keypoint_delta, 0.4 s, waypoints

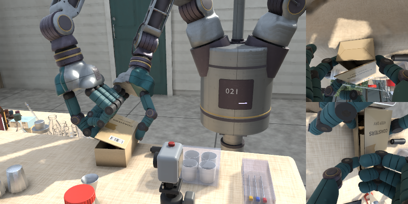R -203 382 822, 25 97 -8, 95 -26 -20, 0, tips 0 0 232, 37 17 173, 0 18 173, -37 17 173. L -128 418 908, -27 81 -53, 92 5 -40, 96, tips 0 67 232, 37 -128 231, 0 -57 234, -37 -139 226. Camera 470, -2 33 94, 100 5 0

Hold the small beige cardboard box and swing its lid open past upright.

R516463497501499500501499500t500500499i500500500m500501500r500500500 L500503499486499507513500496t500483499i500503501m500523497r500497498
